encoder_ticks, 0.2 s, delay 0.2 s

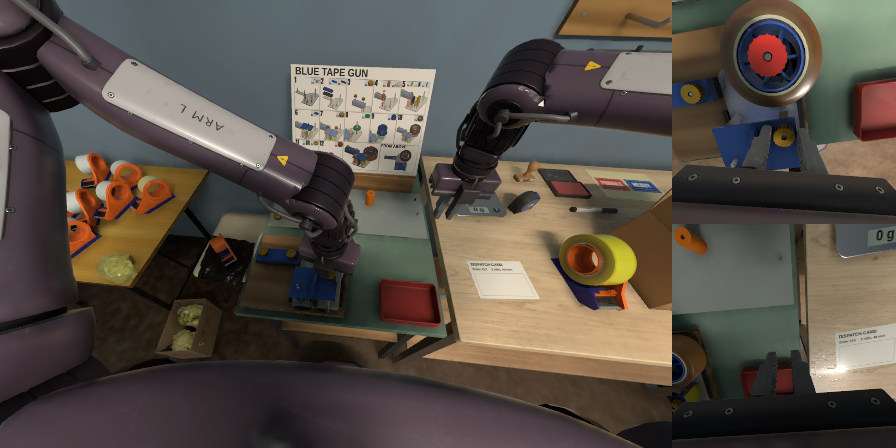R joints 129 39 -124 104 -75 26 -31, 484 -207 1042, 0 0 -100, 0 -100 0, 16. L joints 125 16 -121 124 -55 17 1, 347 41 961, 0 0 -100, -24 -97 0, 31. Torso joints 734. Base. Head 6 53. Camera 130 6 1437, 60 6 -80, 10 -100 0
3511,2493,632,3232,1197,2345,1701,16,3467,2225,673,3464,1421,2236,2061,31,734,0,0,2048,2113,2647

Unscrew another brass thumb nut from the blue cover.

3510,2493,631,3232,1198,2344,1701,16,3529,2190,614,3473,1506,2257,1460,31,735,0,0,2048,2114,2647
